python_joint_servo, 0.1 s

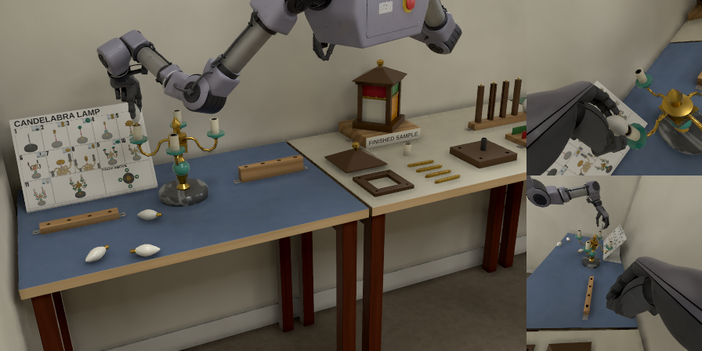R joints 4 47 129 83 -83 -6, 395 -256 376, -21 25 -94, 66 75 5, 0, tips 15 41 124, 21 52 125, 5 49 125, -12 41 60, -27 39 55. L joints 30 25 83 47 -86 -39, 592 375 297, 0 1 -100, -77 64 1, 39, tips 15 -20 124, 23 -74 126, 5 -74 125, -12 -41 61, -27 -39 55. Torso joints 710. Base. Camera -1017 1212 831, 71 -58 -40, -65 -76 -5
right.servo_j([0.070, 0.826, 2.246, 1.446, -1.447, -0.104])
right.gripper.move(0.000)
right.move_thumb(0.015, 0.041, 0.124)
right.move_index(0.021, 0.052, 0.125)
right.move_middle(0.005, 0.049, 0.125)
right.move_ring(-0.012, 0.041, 0.060)
right.move_little(-0.027, 0.039, 0.055)
left.servo_j([0.524, 0.429, 1.456, 0.820, -1.499, -0.679])
left.gripper.move(0.039)
left.move_thumb(0.015, -0.020, 0.124)
left.move_index(0.023, -0.074, 0.126)
left.move_middle(0.005, -0.074, 0.125)
left.move_ring(-0.012, -0.041, 0.061)
left.move_little(-0.027, -0.039, 0.055)
torso.move(0.710)
base.move(0.000, 0.000, 0.000)

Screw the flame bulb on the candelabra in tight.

right.servo_j([0.071, 0.825, 2.246, 1.444, -1.448, -0.104])
right.move_thumb(0.016, 0.045, 0.123)
right.move_index(0.021, 0.049, 0.124)
right.move_middle(0.005, 0.049, 0.124)
right.move_ring(-0.011, 0.041, 0.060)
left.servo_j([0.427, 0.357, 1.594, 0.504, -1.392, -0.219])
left.gripper.move(0.038)
left.move_index(0.022, -0.074, 0.126)
left.move_ring(-0.012, -0.041, 0.065)
left.move_little(-0.027, -0.038, 0.058)
